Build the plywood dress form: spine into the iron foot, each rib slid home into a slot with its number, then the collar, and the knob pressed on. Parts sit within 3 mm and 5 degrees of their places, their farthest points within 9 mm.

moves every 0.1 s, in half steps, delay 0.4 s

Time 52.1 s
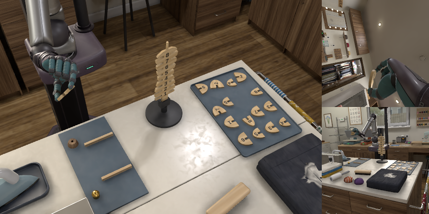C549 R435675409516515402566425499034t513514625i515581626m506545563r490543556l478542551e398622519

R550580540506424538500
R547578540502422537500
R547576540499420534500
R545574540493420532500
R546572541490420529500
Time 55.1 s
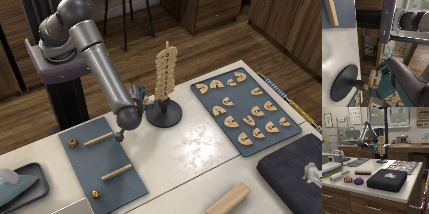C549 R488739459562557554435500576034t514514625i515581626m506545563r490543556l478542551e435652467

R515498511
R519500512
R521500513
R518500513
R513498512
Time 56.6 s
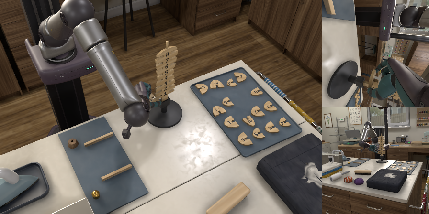C549 R493739462561558553435500576034t514514624i515581626m506545563r490543556l478542551e437652469

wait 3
R497500503
Rt500509499i501491499
Rt500503500i500497500
Rt500499500i500501500
Rt500497500i500504500
Rt500496500i500505500
Rt500492500i500507500m500499505r500498504l501498502
Rt501494500i500504500m500498507l500499503
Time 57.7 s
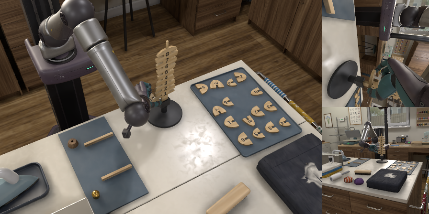C549 R494739463561558553435500576035t514513624i515581625m506545563r490543556l478542551e437652469

Rm500498507r500498506l500498505
Rm500500506r500500504
Rm500501504r500500504
Rt500495500i500506500m500501503l501500502
R488498495t500484499i500516499r500500502
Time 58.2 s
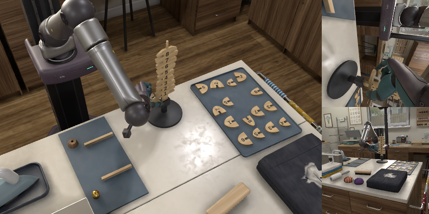C549 R494739463561558554434500575046t515505624i515588626m506543567r490541559l478541553e437652469

R477496487i500516498r500500502l501500502
R462492474t500490499
R448490462499502501500r500499501l500500501
R451488453502512507500
R459484447504524514500
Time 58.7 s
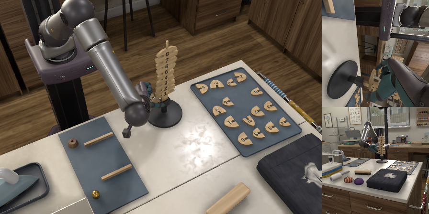C549 R494739463561558554434500575058t515497624i515597626m506544574r490541564l479539558e437652469

R470482444507540522500
R480478442509554529500
R484478446512564532500
R489476452516570533500
R491478459519574533500
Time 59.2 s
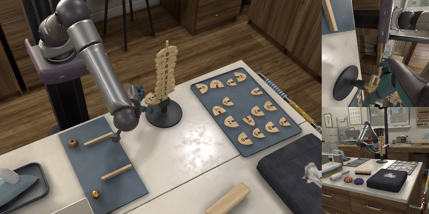C549 R486737456562559551438497578072t515488623i515606624m506544574r490540566l479539559e434652467

R491478465520574531500
R493478472523576529500
R493480475524576527500
R493480481527576524500
R494482486527576521500
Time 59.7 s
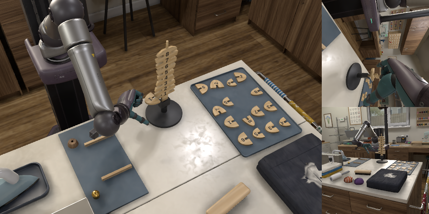C549 R483734445565569530476481595072t515488623i515606624m506544574r490540566l479539559e429649467

R494482492529576518500
R494482495531576517500
R494484497532576515500
R494484500533576511500
R493486505533576508500
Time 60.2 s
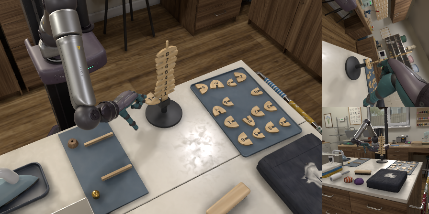C549 R483731439562577512523467592072t515488623i515606624m506544574r490540566l479539559e425643472

R493486507533576505500
R492488512534576504500
R494488513535576499500
R491490516535576497500
R491490519535576494500
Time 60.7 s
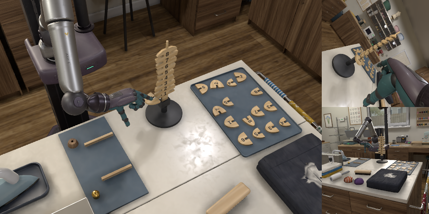C549 R482728438556583498570455556072t515488623i515606624m506544574r490540566l479539559e420635481

R491492522535576491500
R491492525535576488500
R492494527535574485500
R492494530534574483500
R492496533533574478500
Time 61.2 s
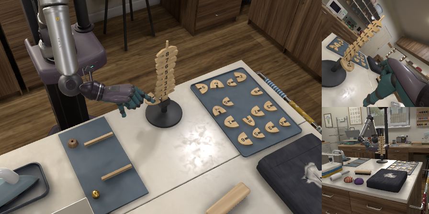C549 R481726440553584490585448504072t515488623i515606624m506544574r490540566l479539559e415628493

R492498536530574476500
R491500537530574473500
R492502539528572472500
R492504541525572469500
R491506543525572466500
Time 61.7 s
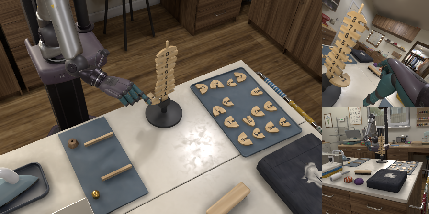C549 R480724444554582483568445453072t515488623i515606624m506544574r490540566l479539559e410624506

R491508546522572463500
R493510547520572459500
R494514551517572457500
R496516553514570454500
R499518555512568451500
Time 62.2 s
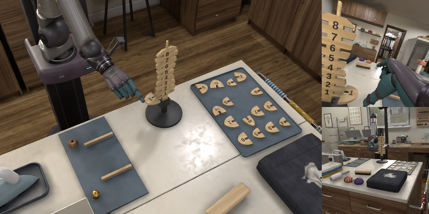C549 R480724451559575470527447420072t515488623i515606624m506544574r490540566l479539559e409623513

R503520556507566447500
R508524560503564443500
R512528562500560441500
R520534561496554435500
R524540560492546431500
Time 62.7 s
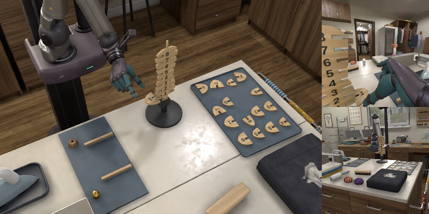C549 R480726460561562451474457414072t515488623i515606624m506544574r490540566l479539559e423626512

R533546553489536426500
R539552546486526426500
R544550529486514429500
R545548513488502438500
R538536499492496452500
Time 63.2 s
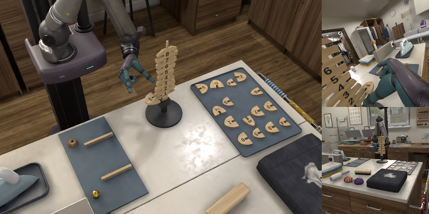C549 R483730471558538428430477432072t515488623i515606624m506544574r490540566l479539559e447638514

R531526490494492468500
R519514490
hold
hold
hold
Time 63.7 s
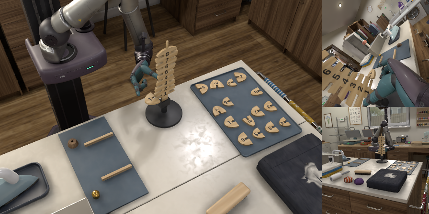C549 R492738476560506420420506441072t515488623i515606624m506544574r490540566l479539559e464654518

hold
Ri500501500
Rt500494498i501507497m499503510r500500504l500500501
Rt499486493i503517491m498521532r499506523l501499514
Rt499481488i505521486m498561539r496540547l497516538
Rt500483487i504517488m499574523r493578536l492557540
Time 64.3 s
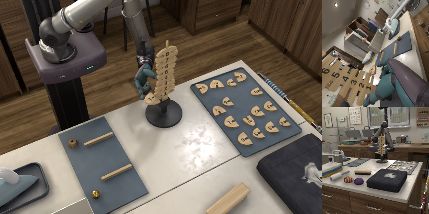C549 R495740475562500422422511438072t515488623i515606624m506544574r490540566l479539559e467656518

Rt499490490i503510490m500563499r497579512l489583508
Rt500495494m500530491r502550491l493565485
Ri501502497m500512494r503519491l499531480
Rr502507496
R500498497t501501501i500497502m500501500r501501500l501501499
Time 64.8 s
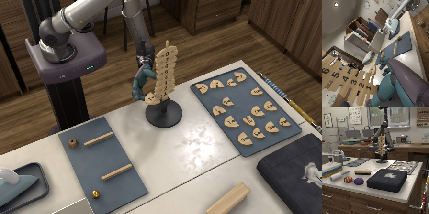C549 R495740475562500422422511438096t515467610i520627611m504610616r484598616l473576606e467656518

R505498491t500506505i500495504m500498502
R512498484t500502502i500499501m500499501
R519496476497500500500t500507505i500497501m500497501
R524496470t500498499i500501499m500499501
R528496466496500502500m500500501
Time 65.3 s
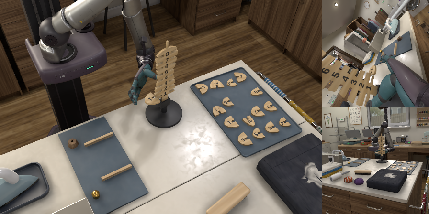C549 R495740475562500422422511438096t515464607i521628608m504630608r487630606l470623585e467656518

R528496466i500502499
R524496470t500499499
R516498479499500499500t500504504i500497503m500495504r500495504l501496504
R507498490501500496500
R498500496503500494500t500503503i500501500m500499500
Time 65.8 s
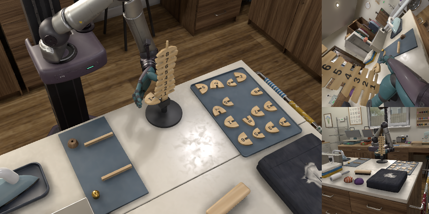C549 R499740470562499422422510438096t515466609i521627609m504628610r488629606l470624585e467657516

R496500502t500504502i500499500m500500499r500496503l501497503
R495500503503500497500
Rt501504502i500498501m500499501
Ri500499501r500499501
R497498500
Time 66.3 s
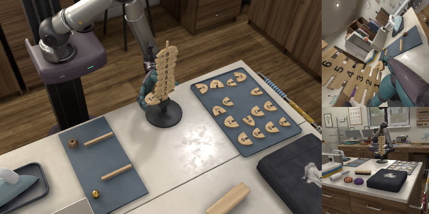C549 R502739466562498422422511438096t515469612i521626611m504625612r488624610l471619589e467658514

Rt500502502
Ri500499501r500499500l500500501
Rt500503502m500499501r500499501
Ri500498501m500498501r500499501l500499501
Rt500504502i500497502m500498502r500498501l500498502
Rm500498501r500498501
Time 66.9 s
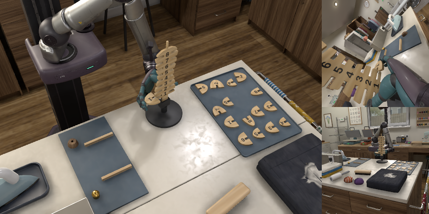C549 R502740467562498422422512438096t515471613i521624612m504624613r488621613l471617592e467657514

Rt501504502i500497502m500498501
Rt501506503i500496503m500498501r500499501l500499501
Rt501507503i500495503m500498501
Rt500508504i500494504m500498502r500499501l500499501
R499498499501500501500t500509504i499492504m500498502r500498501l500498501
R500498497504500504500t500499500i500496503m500501500r500503498l500503497
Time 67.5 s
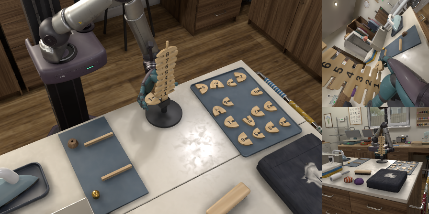C549 R502740467562498422422512438096t515473614i521623612m504621615r488619614l471615594e467657514

R501498496509500505500i500495503
R501498496506496505500
Ri500494503
Ri500494503
R499498499500498500500i500493504
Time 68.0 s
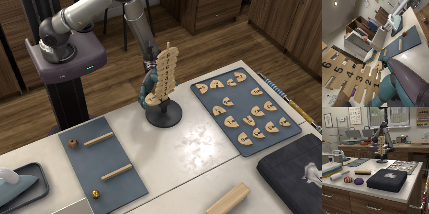C549 R502740467562500422422512438096t515473614i521624613m504620617r488619614l471616594e467657514

R500498500i500493504
Rt500503501i500495502r500495503l501495504
Rt500510505i499495502m500498501
Rt501517507i499491503m500496501
R499498504t501523509i499487506m500494502l500499501
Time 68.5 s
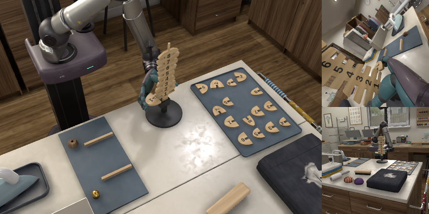C549 R502740466564503423423512437096t515472614i521621615m504620616r488621613l471617592e466655513

R499498504t501520507i499488505
R499498504501502499500t502527508i498483507m500495501
Ri498482507
Rt501524507i498481508m500496502r500498502l500498501
Rt500521506i499483507l500498502
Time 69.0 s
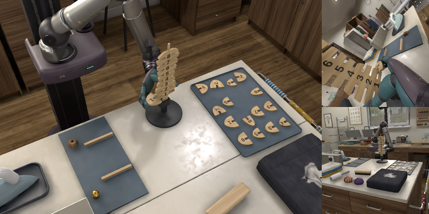C549 R503739467564503423424512436096t515477617i522621615m504616618r488616616l472613596e466655513

R496500496t500517504i499486505m500499501r500498502
Rt500493497i499498501m500507499r499503498l500503498
Rt499492497
Rt499493497
Ri500498502r500501499
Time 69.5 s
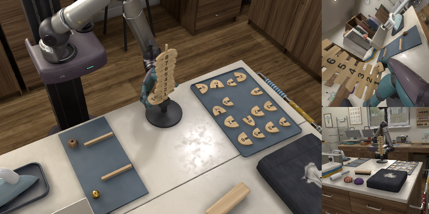C549 R503739467564503423423512437096t515483619i522618617m504610620r488615618l472611597e465655514

Rt500501500
R499498501
hold
R500498503i499497501
R500500506501502499500
